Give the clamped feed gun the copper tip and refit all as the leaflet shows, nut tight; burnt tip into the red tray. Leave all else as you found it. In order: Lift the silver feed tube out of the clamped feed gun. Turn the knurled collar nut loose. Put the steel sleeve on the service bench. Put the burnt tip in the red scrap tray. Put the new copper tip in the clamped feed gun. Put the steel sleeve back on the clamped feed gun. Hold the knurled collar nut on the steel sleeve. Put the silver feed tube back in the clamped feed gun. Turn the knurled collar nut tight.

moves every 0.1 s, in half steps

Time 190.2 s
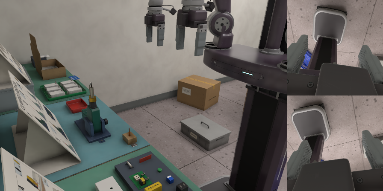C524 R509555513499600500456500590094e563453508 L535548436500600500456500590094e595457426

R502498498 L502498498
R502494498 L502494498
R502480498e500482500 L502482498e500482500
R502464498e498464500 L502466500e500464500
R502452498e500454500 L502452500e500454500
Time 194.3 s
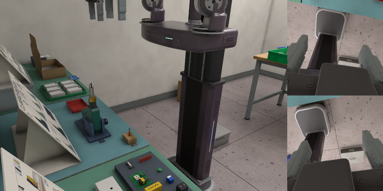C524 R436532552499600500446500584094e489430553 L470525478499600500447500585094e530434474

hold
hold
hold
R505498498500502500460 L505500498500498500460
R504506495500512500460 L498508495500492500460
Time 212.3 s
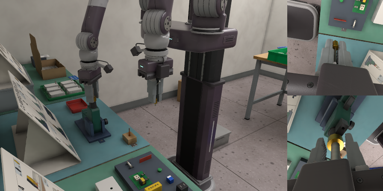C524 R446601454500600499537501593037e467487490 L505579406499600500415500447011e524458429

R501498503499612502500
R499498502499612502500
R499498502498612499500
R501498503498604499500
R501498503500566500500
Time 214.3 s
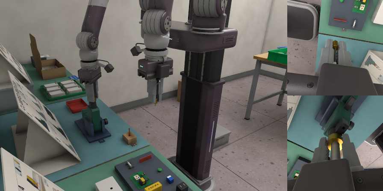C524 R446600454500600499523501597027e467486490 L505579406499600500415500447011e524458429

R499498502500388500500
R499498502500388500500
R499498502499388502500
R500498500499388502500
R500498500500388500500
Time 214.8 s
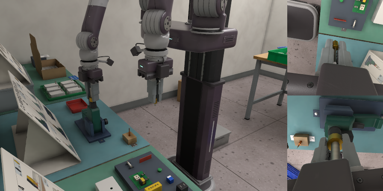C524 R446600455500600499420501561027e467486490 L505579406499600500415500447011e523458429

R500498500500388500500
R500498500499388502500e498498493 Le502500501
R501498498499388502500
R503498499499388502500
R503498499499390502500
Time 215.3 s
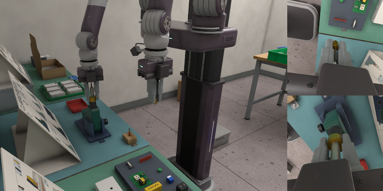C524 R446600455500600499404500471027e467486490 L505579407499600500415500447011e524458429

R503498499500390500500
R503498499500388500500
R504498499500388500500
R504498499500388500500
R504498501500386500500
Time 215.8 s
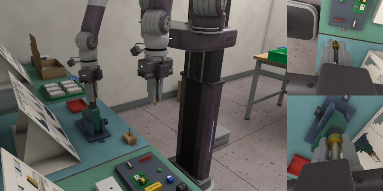C524 R445600454500600499486499401027e467486490 L505579406499600500415500447011e524458429

R504498501500386500500
R504498501500388500500
R504498501500396500500
R503498503500436500500
R503500503500476500500
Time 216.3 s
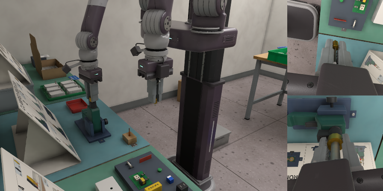C524 R445600454500600499569500428027e467486490 L505579406499600500415500447011e524458429

hold
hold
R503500503500502500510
hold
hold
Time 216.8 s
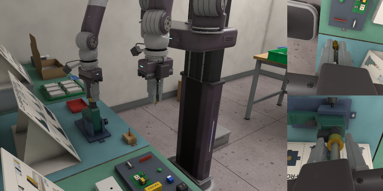C524 R446600454500600499571500429036e467486490 L505579406499600500415500447011e524458429

hold
R501498503500508500500
R501498503500546500500
R501498503500588500500
R501498503500608500500
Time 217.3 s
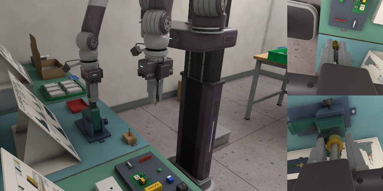C524 R446600454500600499544500410037e467486490 L505579406499600500415500447011e524458429

R499498502500612500500
R499498502499612502500
R501498503499612502500
R501498503498612499500
R501498503498612499500
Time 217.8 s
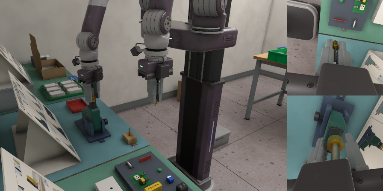C524 R446600454499600499444499417037e467486490 L505579406499600500415500447011e524458429

R501498504500612500500
R501498504500612500500
R501498503500612500500
R501498503500612500500
R501498503500612500500
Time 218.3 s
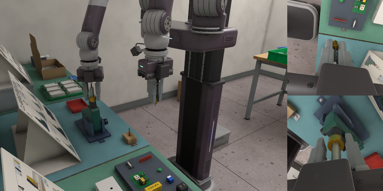C524 R446600454499600499400499508037e468486490 L505579406499600500415500447011e524458429

R501498503498612499500
R501498503498612499500
R501498504498610499500
R501498503500612500500
R501498503500612500500
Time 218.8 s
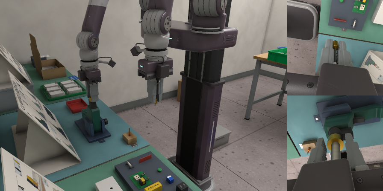C524 R446600454499600499456500590037e468486490 L505579406499600500415500447011e524458429

R499498502498612499500
R499498502498610499500
R501498503500612500500
R501498503500612500500
R499498502498612499500
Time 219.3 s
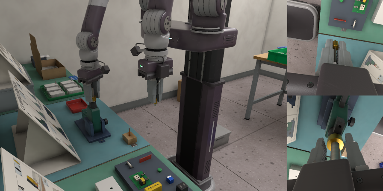C524 R446600454500600500547500588037e468486490 L505579406499600500415500447011e524458429

R499498502497612501500
R501498503499612502500
R501498503500604500500
R501498503500566500500
hold
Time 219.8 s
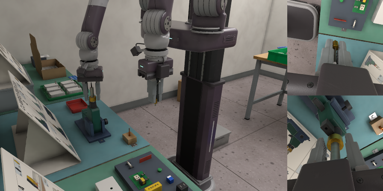C524 R446600454500600499599501510037e468486490 L505579406499600500415500447011e524458429

hold
R501498503500500500464
hold
hold
hold
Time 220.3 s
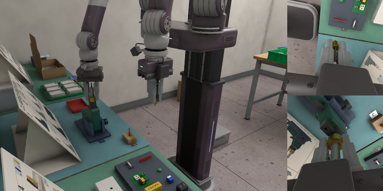C524 R446600454499600499600501505027e468486490 L505579406499600500415500447011e524458429

R501498503500490500500
R501498503500452500500
R501498503500412500500e495498496 Le500502500
R501498503500392500500
R501498503500390500500
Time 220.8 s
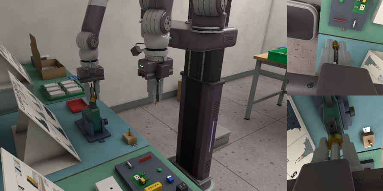C524 R446600454499600499582501557027e467486489 L505579406499600500415500447011e524458429

R501498503500388500500
R501498503500388500500
R501498503500388500500
R499498502500388500500
R499498502502388501500
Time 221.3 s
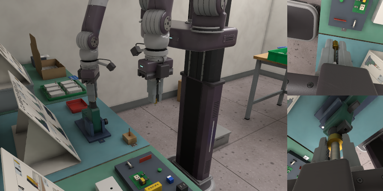C524 R446600454499600499503501600027e467486490 L505579406499600500415500447011e524458429

R499498502502388501500
R499498502500388500500
R500498500500388500500
R500498500501388503500
R500498500499388502500
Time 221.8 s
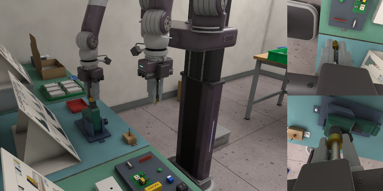C524 R446600454500600499410500544027e467486490 L505579406499600500415500447011e524458429

R500498500500388500500
R502498501499388502500
R502498501499388502500
R503498499500390500500
R503498499500388500500
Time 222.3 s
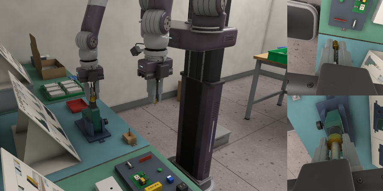C524 R446600454500600499417500444027e467486490 L505579406499600500415500447011e524458429

R503498499499388502500
R504498501499388502500
R504498501500388500500
R504498501500388500500
R504498501500388500500
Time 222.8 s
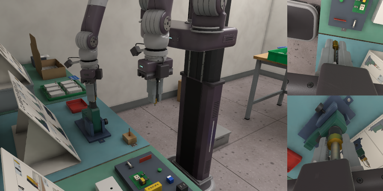C524 R445600454499600499506499400027e467486490 L505579406499600500415500447011e524458429

R504498501500388500500
R504498501500396500500
R503498503500434500500
R503498503500476500500
R503498503500496500500
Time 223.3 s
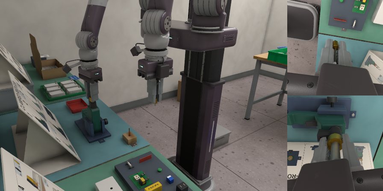C524 R446600454500600499570500429027e467486490 L505579406499600500415500447011e524458429

hold
R503498503500500500510
hold
hold
hold
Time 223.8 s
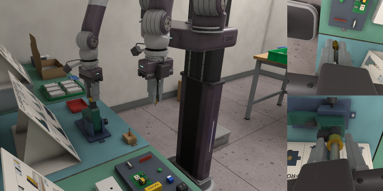C524 R446600454500600499570500429037e468486490 L505579406499600500415500447011e524458429

R501500503500508500500
R501500503500548500500
R501498503500588500500
R501498503500608500500
R499498502500612500500
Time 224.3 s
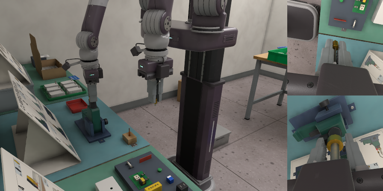C524 R446600454500600499533499406037e468486490 L505579406499600500415500447011e524458429

R499498502500612500500
R501498503500612500500
R501498503500612500500
R501498503499612502500
R501498504499612502500
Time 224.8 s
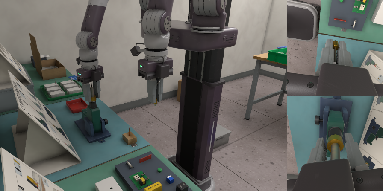C524 R446600454499600499427499431037e468486490 L505579406499600500415500447011e524458429

R501498504498612499500
R501498503498612499500
R501498503500612500500
R499498502500612500500
R499498502500612500500
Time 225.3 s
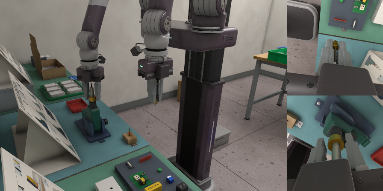C524 R446600454499600499404499529037e468486490 L505579406499600500415500447011e524458429

R501498503498612499500
R501498503498612499500
R501498504498612499500
R501498503500610500500
R501498503500612500500
